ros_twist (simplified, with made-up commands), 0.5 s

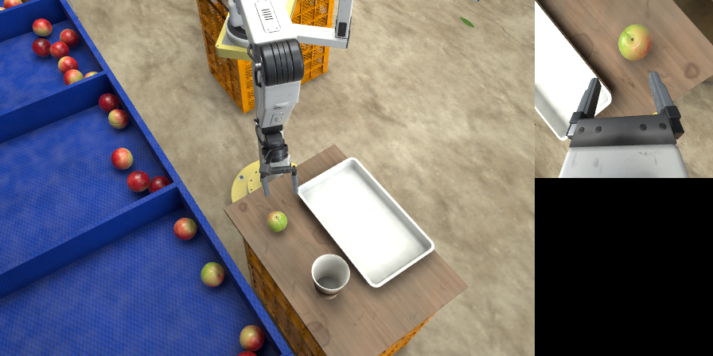R 387 127 76, 56 25 -79, 17 -97 -19, 68. Camera 1019 265 1151, -52 -14 -84, -22 98 -3

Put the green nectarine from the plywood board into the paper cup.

twist: {linear: {x: 0.099, y: -0.006, z: -0.079}, angular: {x: 0.00, y: 0.00, z: -0.13}}
gripper: {position: 0.068}
